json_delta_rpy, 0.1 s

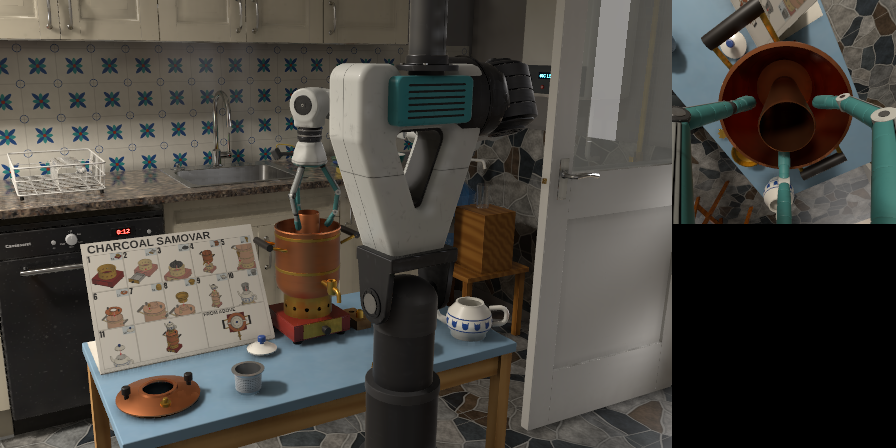R 621 -187 289, 1 0 -100, 44 -90 0, 76, tips 0 -44 199, 39 23 200, -38 22 199. Base. Camera -770 621 698, 82 -52 -25, -54 -84 1

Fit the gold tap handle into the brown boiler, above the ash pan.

{"arm": {"position": {"x": -0.2, "y": 0.0, "z": 11.5}}}
